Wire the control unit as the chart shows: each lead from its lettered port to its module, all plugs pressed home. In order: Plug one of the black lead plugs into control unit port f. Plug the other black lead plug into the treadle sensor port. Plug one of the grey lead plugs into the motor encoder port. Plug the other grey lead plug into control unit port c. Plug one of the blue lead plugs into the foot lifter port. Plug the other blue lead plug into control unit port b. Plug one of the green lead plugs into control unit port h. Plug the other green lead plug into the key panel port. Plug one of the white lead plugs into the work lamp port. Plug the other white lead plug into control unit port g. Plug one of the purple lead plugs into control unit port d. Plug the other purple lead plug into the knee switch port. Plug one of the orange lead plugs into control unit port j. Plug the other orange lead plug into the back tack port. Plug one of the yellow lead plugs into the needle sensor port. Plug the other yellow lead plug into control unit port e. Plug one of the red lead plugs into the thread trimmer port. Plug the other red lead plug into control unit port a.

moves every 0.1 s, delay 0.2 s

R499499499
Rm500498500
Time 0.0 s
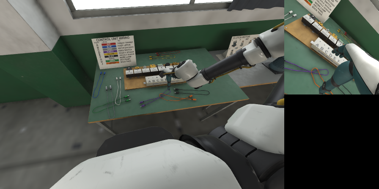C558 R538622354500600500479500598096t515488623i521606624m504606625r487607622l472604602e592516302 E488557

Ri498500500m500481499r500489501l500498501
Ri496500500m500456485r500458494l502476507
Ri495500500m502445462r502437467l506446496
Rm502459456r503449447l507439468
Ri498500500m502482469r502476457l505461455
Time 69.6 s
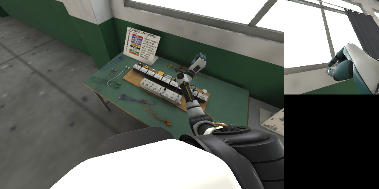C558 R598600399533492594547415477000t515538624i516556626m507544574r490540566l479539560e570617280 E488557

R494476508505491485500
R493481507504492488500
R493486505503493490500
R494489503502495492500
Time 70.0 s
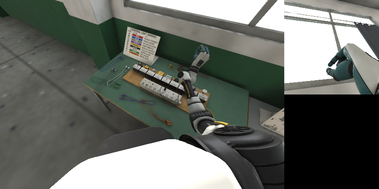C558 R596590403518480596531408475000t515538624i516556626m507544574r490540566l479539560e571614285 E488557

R496492502501497495500
R497495500
hold
hold
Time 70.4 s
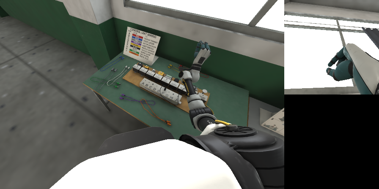C558 R594586405510476597524406474000t515538624i516556626m507544574r490540566l479539560e570613288 E488557

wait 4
R499498498
hold
hold
hold
B501501500
B504505500
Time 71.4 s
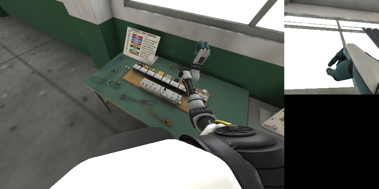C558 R594586405510476597524406474000t515538624i516556626m507544574r490540566l479539560e570613288 E488557

B510512500
B515519500
B520525500
B525531501
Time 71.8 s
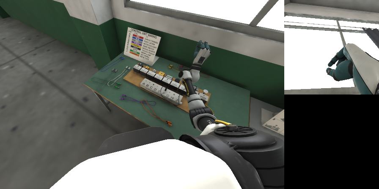C557 R593586405510476597524407474000t515538624i516556626m507544574r490540566l479539560e568613288 E488557

B530537501
B534542501
B537546500
B540549501
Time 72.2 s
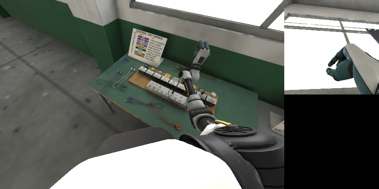C557 R593586405510476597524406474000t515538624i516556626m507544574r490540566l479539560e569613288 E488557

B543552501
B545555501
B547558501
B547559501
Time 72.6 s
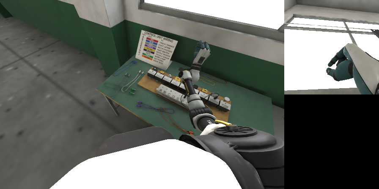C557 R593586405510476597524406474000t515538624i516556626m507544574r490540566l479539560e569613288 E488557

B548559501
B547558501
B547558501
B544555500
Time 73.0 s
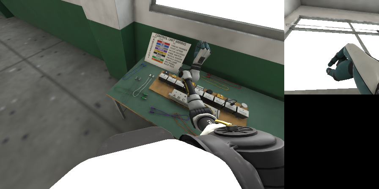C558 R594586405510476597524406474000t515538624i516556626m507544574r490540566l479539560e570613288 E488557

B543553500
B540549501
B537545501
B533540501
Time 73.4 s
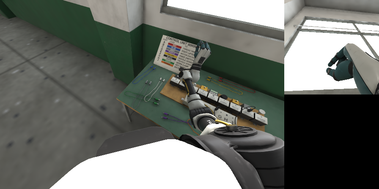C558 R594586405510476597524406474000t515538624i516556626m507544574r490540566l479539560e571613287 E488557

B528535500
B524530500
B520525500
B514518501
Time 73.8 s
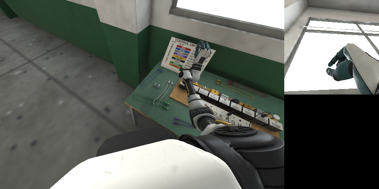C558 R595586404510476597524406474000t515538624i516556626m507544574r490540566l479539560e571613287 E488557

B509511501
hold
hold
hold
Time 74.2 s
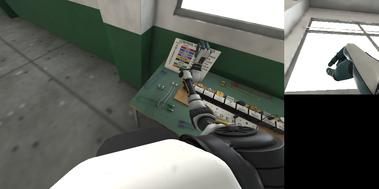C558 R595586404510476597524406474000t515538624i516556626m507544574r490540566l479539560e572613287 E488557

R498497498
hold
hold
hold
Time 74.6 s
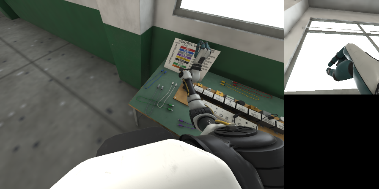C558 R594586405510476597524406474000t515538624i516556626m507544574r490540566l479539560e570613288 E488557

hold
hold
hold
hold
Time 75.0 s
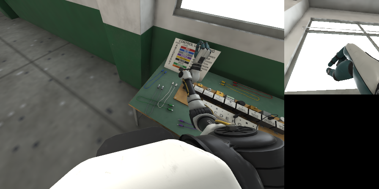C558 R594586405510476597524406474000t515538624i516556626m507544574r490540566l479539560e570613287 E488557

R496504495498499497500
R493512491497498493500
R490521487495497489500
R488524485494497487500
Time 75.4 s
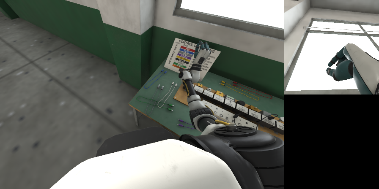C558 R592590403507478597519404477000t515538624i516556626m507544574r490540566l479539560e571614285 E488557

R485529483492496485500
R483530483491495484500
R481532483490494484500
R481532484490493485500
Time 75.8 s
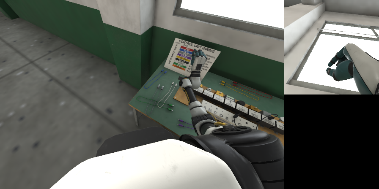C558 R587601398499488599502401488000t515538624i516556626m507544574r490540566l479539560e573617277 E488557

R481533485490493485500
R481532487490494485500
R480533488489494485500
R480532490488494485500
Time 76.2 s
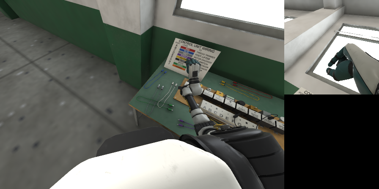C557 R579615392490504599481402502000t515538624i516556626m507544574r490540566l479539560e575619270 E488557

R480531492488495485500
R480529494489495485500
R479527496490495485500
R478525497490494485500
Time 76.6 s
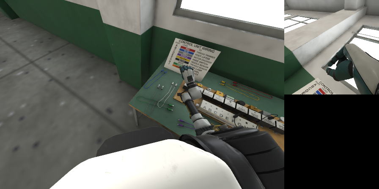C557 R571629389486522596461409515000t515538624i516556626m507544574r490540566l479539560e576620266 E488557

R477522499490494484500
R477519499491493484500
R476515500492493484500
R476514500492493484500
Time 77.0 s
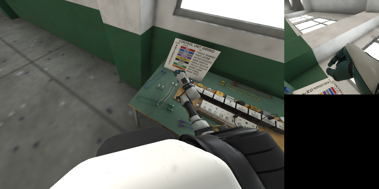C557 R562640389485538591441422522000t515538624i516556626m507544574r490540566l479539560e575621265 E488557

R476513500493493483500
R477513499493492483500
R479513498493492483500
R481513498493492484500
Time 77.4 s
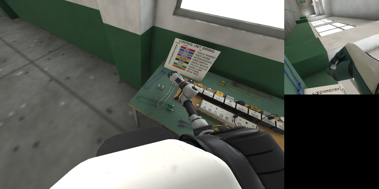C557 R553647388487550585423441523000t515538624i516556626m507544574r490540566l479539560e574621267 E488557

R485515497493493484500
R487518497493494483500
R491520497492495482500
R494522497492496483500
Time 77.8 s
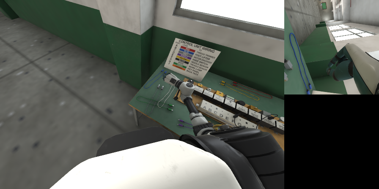C557 R547654387492561579409463520000t515538624i516556626m507544574r490540566l479539560e574620270 E488557

R499526497492497483500
R501529498493498483500
R502530498494498485500
R502529497495499489500
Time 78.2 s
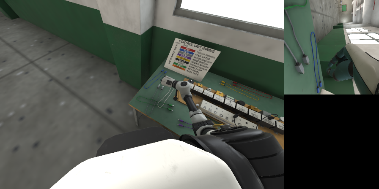C557 R547665386505569572403488519000t515538624i516556626m507544574r490540566l479539560e573619274 E488557

R501526497497499493500
R500520497498500496500
R499510498
hold
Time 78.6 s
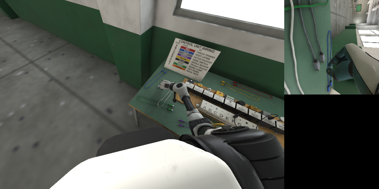C558 R548677385512572569402500518000t515538624i516556626m507544574r490540566l479539560e569619276 E488557

hold
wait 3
R500498500
hold
hold
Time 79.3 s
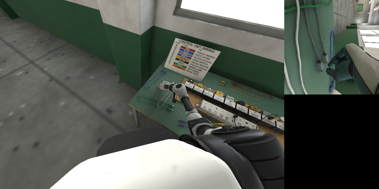C558 R548678385513572568402500518000t515538624i516556626m507544574r490540566l479539560e569620276 E488557

hold
Rt500494501i499506500
Rt501490500i499511499
hold
Rt500494500
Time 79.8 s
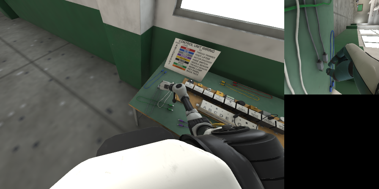C558 R548678386513572568402500518004t515533625i516560625m507544574r490540566l479539560e569619276 E488557

hold
hold
R499499500i500500501
R498503500
R497507500
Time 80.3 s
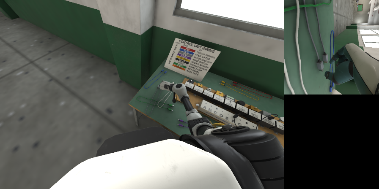C558 R548678386513572568402500518013t515527625i515567625m507544574r490540566l479539560e569619276 E488557

R497511499
R498512500500501500500
R498511500
R499509500
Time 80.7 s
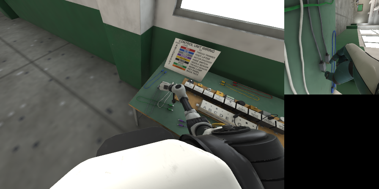C558 R548682386513572568402500518013t515527625i515567626m507544574r490540566l479539560e566620278 E488557

R500506499
R499504499
R499501499
hold
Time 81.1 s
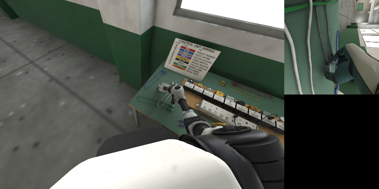C558 R548686386513572568402500519013t515527625i515567626m507544574r490540566l479539560e564620279 E488557

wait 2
R499500499t500506500i500494500
R499501499
Rt501506500i501493500
Rt500505500i501491499
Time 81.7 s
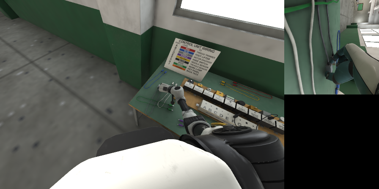C557 R547686386513572568402500519010t514529625i515565626m507544574r490540566l479539560e564620279 E488557

Rt500505500i501491499
Rt500505500i501490499
R501501499t501505498i502491497
Rt502513495i503484494m500500498r500501498l500500498
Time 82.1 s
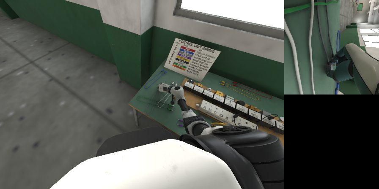C557 R547686386513572568402499519003t514534625i515561627m507544574r490540566l479539560e564620280 E488557

Rt502520492i504477490m500500497r500500497l501500497
Rt503522491i505476490m500500497
Rm500500497r500500497l501501497
Rt503521492m500500497r500500497
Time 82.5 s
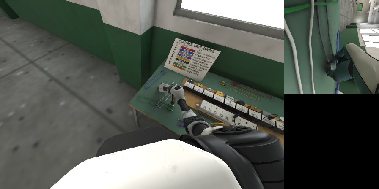C557 R547686386513572568402499519001t515536624i515559626m507544572r490540564l479539557e564620280 E488557

Rm500500497l500500498
Rm500500497r500500497l500500498
R501499499
R501498499m500500497r500501497l500501498
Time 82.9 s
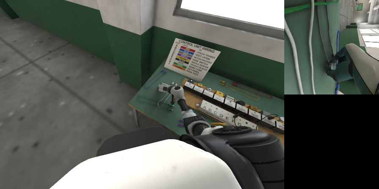C557 R547686386513572568402499519001t515536624i515559626m507544568r490540560l479540555e564620280 E488557

R500497499
R500493500500500500500t503518494i504479492m500500497l500501498
R501485501501500501500t502511496i503486495m500500497r499501498
R504476501502502504500t502510497i502488496m500501498l500501499
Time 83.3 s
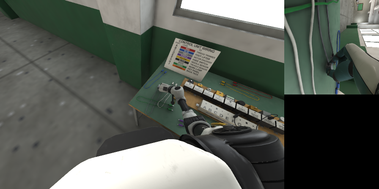C558 R548686386513572568402500519001t515536624i515559626m507544565r490541557l479541552e564620279 E488557

R508469501502504509500r500501499l500501499
R512467503503506514500r500502499
R516470505505507516500i502489497
R519476506506508516500t502514496i502487496
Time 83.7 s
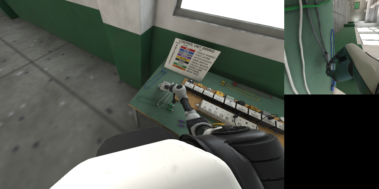C558 R550676387510571569403491523002t515534624i516558626m507545563r490542556l478542551e570619276 E488557

R522479507507509516500t502516495i502485495
R525481507507510516500t502517494i502483493
R527482507507510515500t502518493i503481492
R528481507508511514500t503519492i504480491
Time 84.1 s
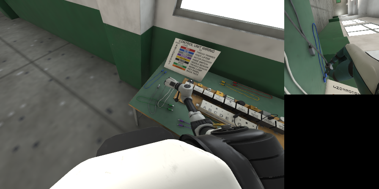C558 R558667389501567574411467532000t515536624i516557626m507545563r490543555l478542551e572619274 E488557

R529480508509511514500t503520492i504480491
R530480507509511513500
R530479507510512513500i502480491
R530479507510512513500
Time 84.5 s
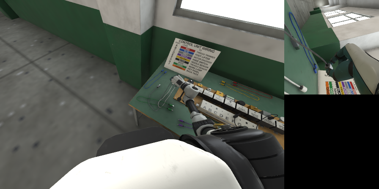C557 R570660393500559581425446539000t515537624i517556625m507545563r490543555l478542551e574618274 E488557

R529479506510512513500
R529479506510512512500
R528480505510512512500
R528479504511512513500
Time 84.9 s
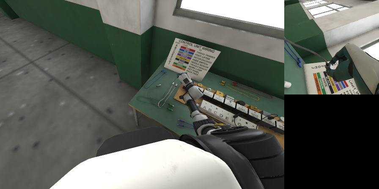C558 R582651396503548588443429541000t515536624i516557626m507545563r490543555l478542551e575618274 E488557

R526480503511511513500
R525481502511511512500
R524481501511512512500
R523481500510512512500
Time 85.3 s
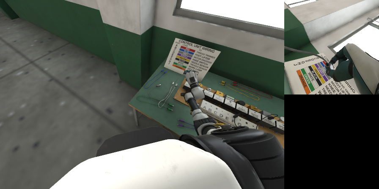C558 R594644398510536593463415537001t515535624i516558626m507545563r490543555l478542551e575617276 E488557

R522482500511511512500
R521483499511511512500
R520485498511512512500
R519485497511512512500
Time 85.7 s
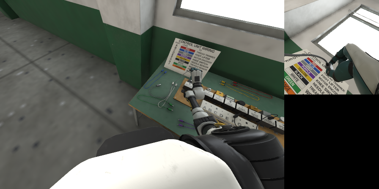C557 R604637398519524595484405527001t515535624i516558626m507545563r490543555l478542551e574616279 E488557

R518486497511512512500
R518487496511512512500t504519493i503482493
R517488495511512512500t504521492i503480492
R516490493510512512500t504519493i503482493
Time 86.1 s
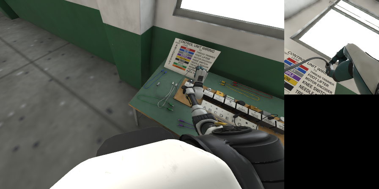C558 R614631397533512594506401511002t515535624i516558626m507545563r490543555l478542551e573615282 E488557

R515491492510512512500t504522492i504480492
R514493492510512512500t504523491i504479491
R513494492509512512500t503520492i502480492
R511496492508512511500t504522491i501478490
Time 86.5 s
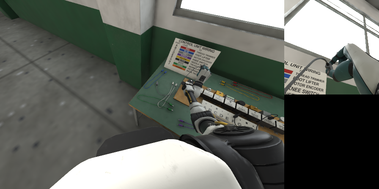C558 R621628394546506588523403495001t515535624i519558626m507545563r490543555l478542551e571614285 E488557

R508497492507510509500t505519493i501481492
R506498493505508507500t504513496i502488496m500500499
R504498494504506506500t503511497i501491497
R502498496503504504500i500490497
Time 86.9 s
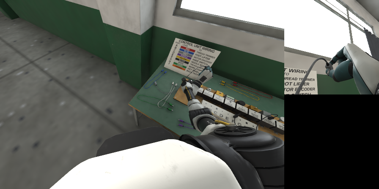C558 R625627392557504582533407482002t516535624i516558626m507545563r490543555l478542551e569613287 E488557

hold
R499497498500501500500
hold
hold
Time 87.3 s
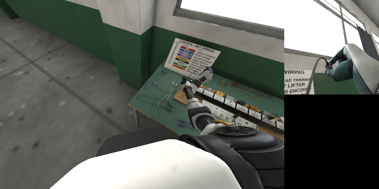C558 R627627391560505580537410477002t516534625i516559626m507545562r490543555l478542551e569613288 E488557

hold
hold
R499497499
hold
hold
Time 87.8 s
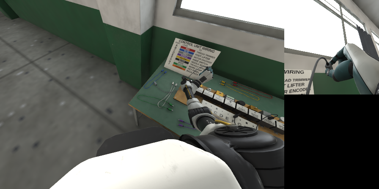C558 R627627390561505579536410478002t516534625i516559626m507545562r490543555l478542551e569613288 E488557

R499497498
B502500500
Rt501512496 B503499500
hold
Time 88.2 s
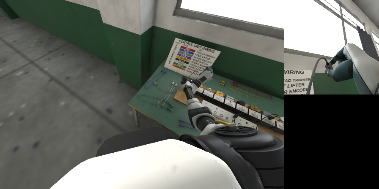C557 R627627390561505579536410478002t516534625i516559626m507545562r490543555l478542551e569613288 E488557

hold
hold
hold
hold
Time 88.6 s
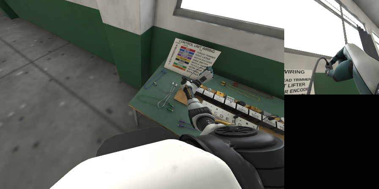C558 R627627390561505579536410478002t516535624i516559626m507545562r490543555l478542551e569613287 E488557

hold
hold
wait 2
Rt500511496
hold
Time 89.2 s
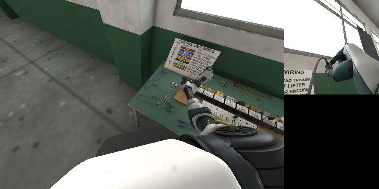C558 R627627390561505579536410478002t516535624i516559626m507545562r490543555l478542551e569613288 E488557

hold
hold
hold
hold
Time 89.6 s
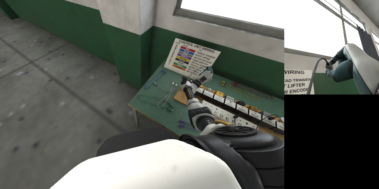C558 R627627390561505579536410478002t515535624i516559626m507545562r490543555l478542551e569613288 E488557

hold
hold
R498504495500501503500
R497512492500503507500
R493519489500505511500
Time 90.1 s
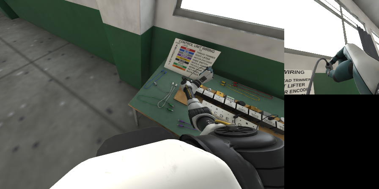C558 R627628390561506579537410478002t515535624i516559626m507545562r490543555l478542551e569613287 E488557

R489522489500506514500
R483525490500507516500
R478525493500508517500
R474522496500509517500
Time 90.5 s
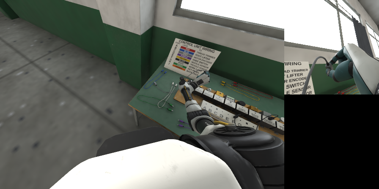C558 R623638386565517574551418474002t515535624i516559626m507545562r490543555l478542551e567616285 E488557

R474518499501510517500t502512497i502488496
R476513499501510517500
R479509499501510517500
R484506498502509517500t502514495i502486495m500500501
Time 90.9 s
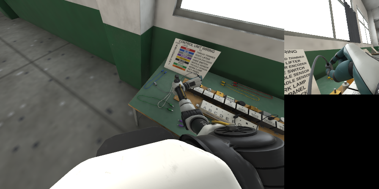C558 R613647385568532566565433465002t515535624i516559626m507545562r490543555l478542551e560617288 E488557

R489503497503509517500t502512496i502488496
R493501496502509517500t502514495i502486495
R494500496502509517500t502512496i502488496
R495500496502508517500
